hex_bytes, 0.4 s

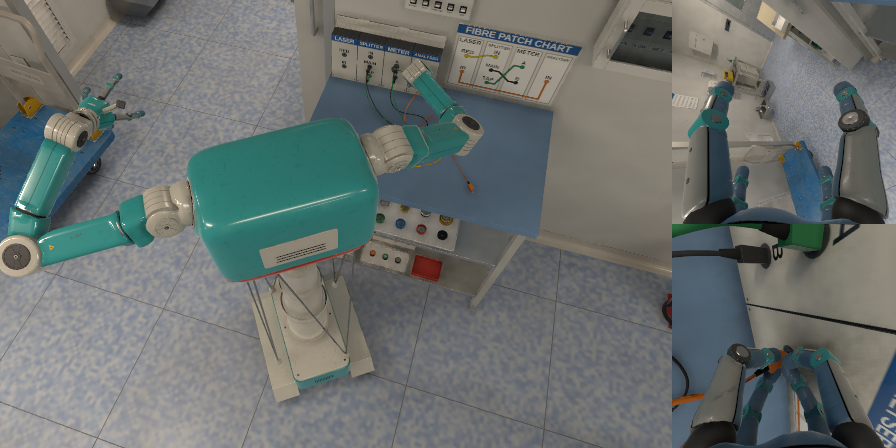R 303 1263 1318, 24 73 64, 86 -47 21, 6, tips 0 -14 120, 6 0 117, 0 5 116, -14 0 121. L -588 936 899, 11 47 88, 91 30 -27, 126, tips 0 73 123, 73 0 123, 0 -73 123, -73 0 123. Base. Camera 1364, -1 87 49, 100 1 0

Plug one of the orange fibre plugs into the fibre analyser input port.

83682985879E87B80CFFF8008347D07B98007B68007BA7BB8548007A6800800800800800800000800800800800800800800800800800800800800800800
